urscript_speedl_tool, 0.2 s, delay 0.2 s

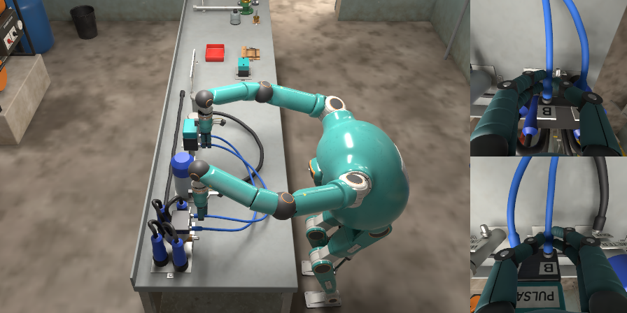R -124 1294 1388, -1 100 -1, 4 -1 -100, 8, tips 0 -13 144, 12 12 147, -12 12 147. L -123 1289 999, -1 100 0, 1 0 -100, 8, tips 0 12 144, 12 -11 146, -12 -14 146. Base. Camera 2357, 0 70 71, 100 0 0

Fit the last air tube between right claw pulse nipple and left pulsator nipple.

speedl(in_tool([-0.017, 0.001, 0.005, 0.00, 0.00, 0.00]), a=5) # right
rq_move(255) # right
set_thumb([0.000, 0.000, 0.000]) # right
set_index([0.000, 0.000, 0.000]) # right
set_middle([0.000, 0.000, 0.000]) # right
speedl(in_tool([-0.018, 0.001, 0.005, 0.00, 0.00, 0.00]), a=5) # left
rq_move(255) # left
set_thumb([0.000, 0.000, 0.000]) # left
set_index([0.000, 0.000, 0.000]) # left
set_middle([0.000, 0.000, 0.000]) # left
set_base([0.000, 0.000, 0.00])
